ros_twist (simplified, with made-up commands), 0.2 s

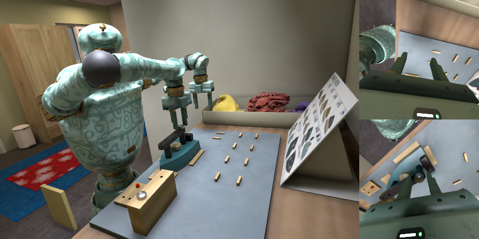R 438 9 950, 1 0 -100, 37 93 1, 38. L 439 251 952, -1 0 -100, 100 -1 -1, 60. Base. Camera 824 -659 1226, -48 82 -31, 88 46 -13

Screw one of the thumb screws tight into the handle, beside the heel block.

right_twist: {linear: {x: 0.004, y: 0.000, z: 0.000}, angular: {x: -0.03, y: -0.03, z: 2.11}}
right_gripper: {position: 0.038}
left_twist: {linear: {x: 0.000, y: 0.000, z: 0.000}, angular: {x: 0.00, y: 0.00, z: 0.00}}
left_gripper: {position: 0.060}
cmd_vel: {linear: {x: 0.000, y: 0.000}, angular: {z: 0.00}}
